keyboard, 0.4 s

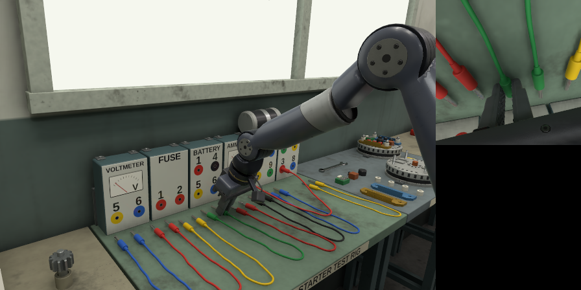R 25 408 791, -31 90 30, -70 0 -72, 12. Base. Camera 423, 1 28 96, 100 -3 0

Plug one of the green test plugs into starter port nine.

> d10 r33 w7 e1 x12
